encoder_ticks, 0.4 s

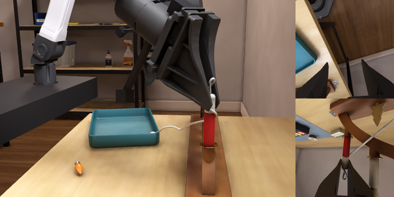R joints 26 37 81 14 132 30, 605 -147 139, 79 -36 -49, 41 91 -1, 15. L joints 1 22 98 57 91 -2, 393 299 87, 6 2 -100, 5 100 2, 75. Camera 675 -632 257, -30 93 -23, 95 30 -1
2340,2464,2972,2207,3550,2393,15,2060,2302,3160,2693,3086,2026,75

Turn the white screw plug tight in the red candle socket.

2341,2467,2971,2209,3549,2391,28,2060,2302,3160,2693,3086,2026,75
